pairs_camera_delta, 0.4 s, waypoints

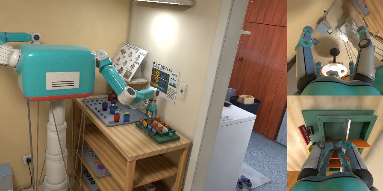R 55 177 1953, -7 94 33, 98 13 -17, 2, tips 0 -8 122, 8 0 122, 0 8 123, -8 0 122. L -800 -219 1912, -12 94 32, 84 -8 54, 126, tips 0 73 123, 73 0 123, 0 -73 123, -73 0 123. Base. Camera 872, 12 -94 -32

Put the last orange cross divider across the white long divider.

R: position x=-1 y=+10 z=+4 grip=-2 thumb thumb_x=+0 thumb_y=+21 thumb_z=-15 index index_x=-28 index_y=-1 index_z=-23 middle middle_x=-2 middle_y=-28 middle_z=-22 ring ring_x=+28 ring_y=-1 ring_z=-22 | L: position x=+0 y=+0 z=+0 rotation rx=-0.1 ry=+0.0 rz=+0.0 | base forward=+0 left=+0 turn_left=+0.0
